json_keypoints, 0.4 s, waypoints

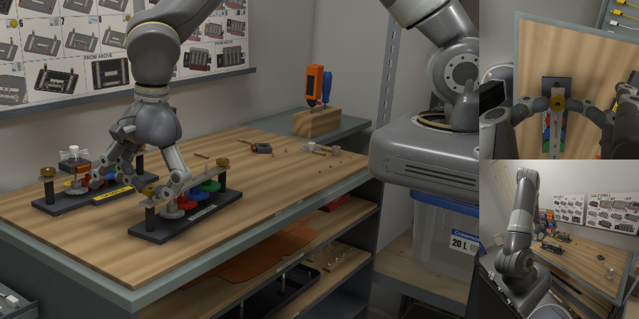R 490 364 982, 5 0 -100, 100 6 5, 25, tips 0 -28 158, 30 108 170, 0 20 160, -30 100 174. Base. Camera -183 1071 1375, 53 -79 -32, -82 -57 4
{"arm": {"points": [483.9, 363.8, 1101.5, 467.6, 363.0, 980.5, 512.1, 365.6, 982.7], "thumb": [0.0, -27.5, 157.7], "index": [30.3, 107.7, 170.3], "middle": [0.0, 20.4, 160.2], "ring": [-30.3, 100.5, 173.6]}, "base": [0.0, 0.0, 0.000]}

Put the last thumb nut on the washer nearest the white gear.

{"arm": {"points": [483.1, 364.7, 1094.4, 475.4, 363.8, 973.7, 504.6, 365.6, 975.4], "thumb": [0.0, -24.5, 156.5], "index": [30.3, 107.6, 170.4], "middle": [0.0, 16.0, 157.8], "ring": [-30.3, 100.1, 173.8]}, "base": [0.0, 0.0, -0.001]}
